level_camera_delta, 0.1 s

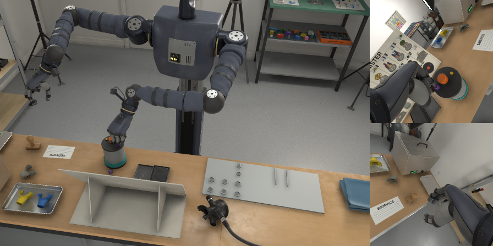R -598 881 1134, 0 100 0, -91 0 -41, 35, tips 15 22 124, 24 72 126, 7 72 126, -10 40 66, -22 39 59. L -250 968 978, -1 100 0, 58 0 81, 0, tips 21 -44 80, 17 -47 124, 6 -43 74, -10 -40 66, -22 -38 60. Base. Camera 1112, 2 66 75, 100 -3 0

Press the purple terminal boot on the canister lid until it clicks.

R500500500500500500501t500500500i500501500r500500500l500500500 L500501501500500500500t500500500i500498501m500500500r500500500l500500500 B500500500
